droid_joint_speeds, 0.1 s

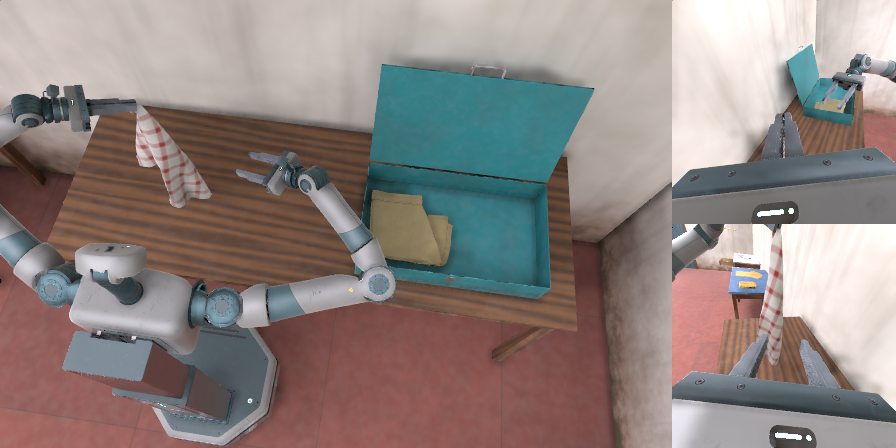R joints 101 77 -76 122 134 -46 -28, 514 -209 1255, 32 87 -38, 94 -34 0, 61. L joints 125 57 -83 112 118 -45 6, 560 112 1423, 47 -81 -34, -87 -50 0, 4. Torso joints 687. Base. Camera -274 -590 2601, 42 5 -91, 14 -99 1

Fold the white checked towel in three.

[0.00, 0.00, 0.00, 0.00, 0.00, 0.00, 0.00, 0.53, 0.00, 0.00, 0.00, 0.00, 0.00, 0.00, 0.00, 0.95, 0.000, 0.000, 0.000, 0.00]
